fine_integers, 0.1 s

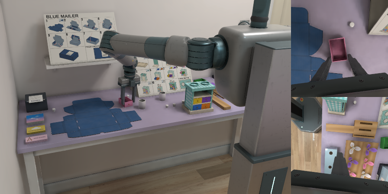R 569 -324 220, 0 0 -100, 100 -2 0, 0. L 687 356 34, 11 3 -99, 24 -97 -1, 63. Base. Camera -884 783 762, 87 -30 -39, -32 -95 1
56919,-32425,22009,-22396,-22023,-17,0,68700,35613,3414,-30962,-3728,-1698,6298,0,0,0

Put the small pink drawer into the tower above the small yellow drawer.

56908,-32412,22034,-22393,-22019,-38,0,68696,35644,3078,-30968,-3722,-1719,6298,0,8,-5
